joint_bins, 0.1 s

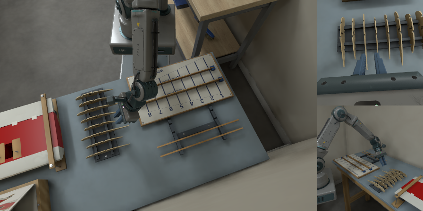R joints -28 32 -22 104 -34 44 -76, 595 -26 94, 19 -54 -82, -94 -34 1, 20. Torso joints 487. Base. Camera 838 153 853, -37 -2 -93, -2 100 -1

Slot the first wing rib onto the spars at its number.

138 132 129 122 129 125 120 46 128 128 128 128
